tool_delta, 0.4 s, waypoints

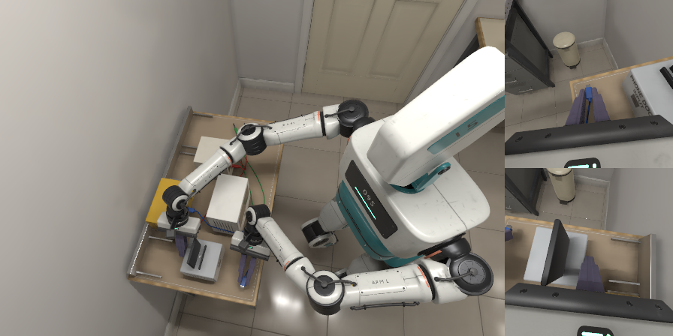R -291 1070 249, -10 91 -41, -98 -1 20, 0. L -77 1096 162, -21 76 -61, -95 -2 31, 16. Camera 1142, -4 88 47, 100 4 0

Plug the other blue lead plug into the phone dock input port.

R501496500501500500500 L510508497480497522493
